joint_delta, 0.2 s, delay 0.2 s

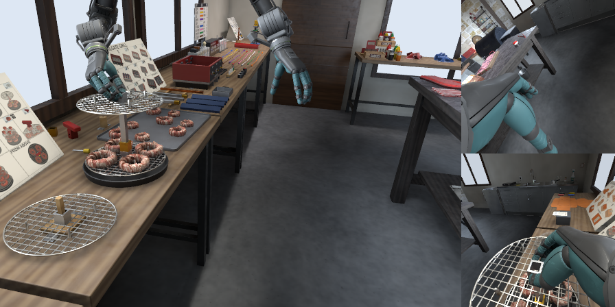R joints -47 -7 28 136 31 -42 32, 303 -374 1099, 47 38 -80, 64 -77 0, 21, tips 15 28 124, 23 64 125, 6 64 126, -10 44 55. L joints 33 18 -53 94 8 -78 53, 562 45 1103, 0 0 -100, -100 0 0, 96, tips 15 12 123, 21 -106 124, 4 -106 125, -13 -107 122. Torso joints 638. Base. Camera 1245 -740 1368, -70 58 -42, 63 78 5

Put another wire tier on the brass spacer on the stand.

R484554459434475581550485t502517495i499492498m500492497r500500500 B500500500
